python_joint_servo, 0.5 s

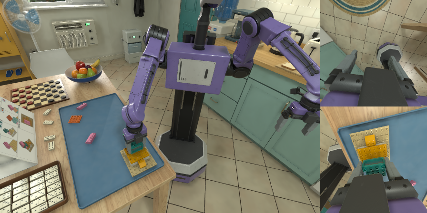R joints 136 -12 -8 93 33 -52 -39, 542 -234 85, 0 0 -100, 66 -75 0, 63. L joints 156 -12 -36 106 46 -73 -23, 443 407 240, 0 0 -100, 0 -100 0, 94. Torso joints 663. Base. Camera 1012 -56 720, -78 -12 -62, -18 98 3
right.servo_j([2.368, -0.201, -0.133, 1.626, 0.575, -0.909, -0.677])
right.gripper.move(0.063)
left.servo_j([2.723, -0.202, -0.624, 1.858, 0.808, -1.277, -0.400])
left.gripper.move(0.094)
torso.move(0.663)
base.move(0.000, 0.000, 0.000)

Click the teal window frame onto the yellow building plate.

right.servo_j([2.348, -0.199, -0.132, 1.622, 0.570, -0.887, -0.688])
right.gripper.move(0.051)
